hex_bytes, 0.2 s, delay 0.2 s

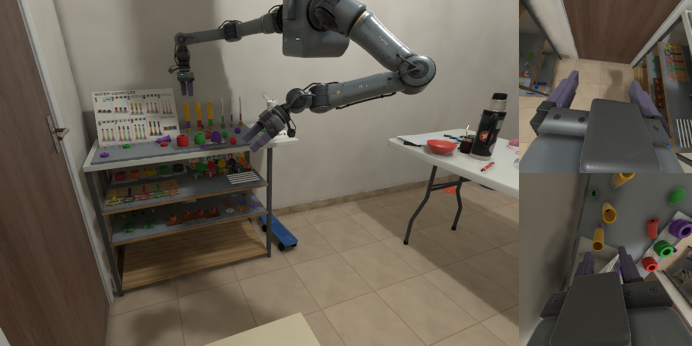R -425 261 1725, 1 100 -1, 80 -1 -60, 47. L -33 302 925, -75 62 -22, -28 0 96, 94. Base. Camera 1326, 0 41 91, 100 0 0

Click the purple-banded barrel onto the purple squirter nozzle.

7F97DB8977F98017E480C800800800800800800000800800800
